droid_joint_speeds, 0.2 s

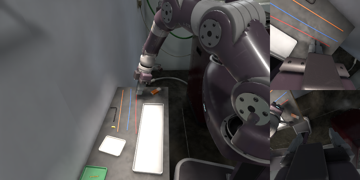R joints 33 8 1 116 0 55 -33, 329 -367 282, 0 0 -100, 0 -100 0, 94. L joints -50 51 21 69 -31 40 106, 438 -144 43, 29 17 -94, 54 -84 1, 5. Torso joints 701. Base. Camera 218 464 534, 30 -75 -59, -95 -29 -11

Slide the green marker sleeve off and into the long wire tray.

[0.00, 0.00, 0.00, 0.00, 0.00, 0.00, 0.00, 0.00, -0.01, -0.01, -0.01, 0.00, 0.01, 0.02, -0.01, 0.95, 0.000, 0.000, 0.000, 0.00]
